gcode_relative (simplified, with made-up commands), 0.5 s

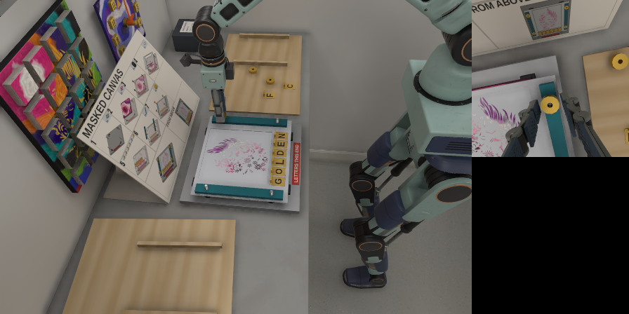R 615 4 82, -1 0 -100, 6 -100 0, 36. Base. Camera 429 731 799, 13 -61 -78, -99 -13 -6

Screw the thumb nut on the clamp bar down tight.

G91 G1 X0.0 Y0.0 Z0.0 A0.4 B-0.3 C57.9 S36.3
